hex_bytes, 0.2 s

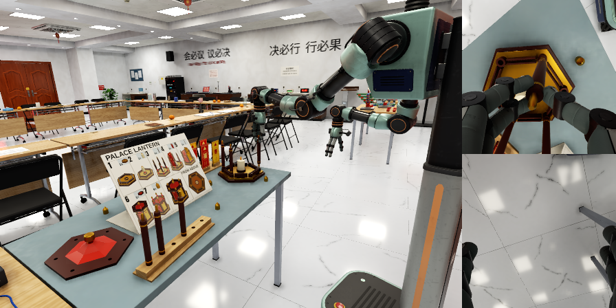R 592 421 1442, 0 100 0, -76 0 -65, 126, tips 0 -75 146, 12 74 147, -12 74 147. L 135 302 1301, -2 100 6, 34 6 -94, 5, tips 0 11 144, 12 -13 145, -12 -10 145. Base. Camera 1249, -1 28 96, 100 3 0

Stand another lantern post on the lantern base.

8008008008008008000008008008008008008008008008007FB80C81584681A7FEFFF800800800800800800800800800800800800
